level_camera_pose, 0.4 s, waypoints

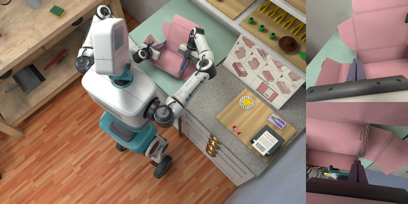R 23 1480 808, -38 76 -52, 81 0 -59, 2. L -85 1480 1015, 48 58 66, 81 0 -59, 2. Base. Camera 1530, -9 92 39, 100 10 0
R506870452462576448581500441002 L479870504548558566581500441002 B500500500

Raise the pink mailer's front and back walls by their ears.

R506870452462577448581500441000 L479870504549558566581500441030
